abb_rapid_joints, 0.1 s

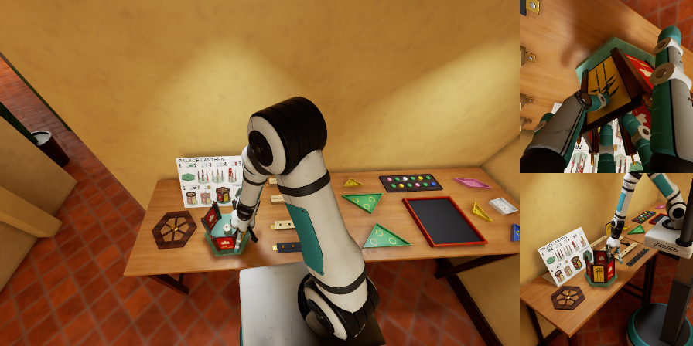R joints -29 31 134 53 7 -81, 401 214 993, 11 17 -98, 52 83 20, 1, tips 0 -6 145, 98 -32 141, 6 8 148, -5 7 148, -89 -29 145. Torso joints 873. Base. Camera 19 178 1816, 64 -9 -76, -13 -99 0
MoveAbsJ [-28.7,31.3,134.2,52.8,6.8,-81.1], vmax, fine, tool0;
g_MoveTo 0.6;
Set_thumb [0.0,-6.3,145.1];
Set_index [97.7,-32.0,141.5];
Set_middle [5.7,7.5,147.6];
Set_ring [-5.5,7.5,148.1];
Set_little [-89.1,-28.7,144.7];
Set_torso [873.5];
Set_base [0.0,0.0,0.0];

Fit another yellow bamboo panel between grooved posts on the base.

MoveAbsJ [-28.6,33.2,133.8,64.4,6.0,-92.9], vmax, fine, tool0;
g_MoveTo 7.6;
Set_thumb [0.0,15.7,127.9];
Set_index [99.7,-32.7,139.9];
Set_middle [-5.3,-8.4,135.8];
Set_ring [5.6,-8.4,136.5];
Set_little [-89.2,-28.7,144.7];
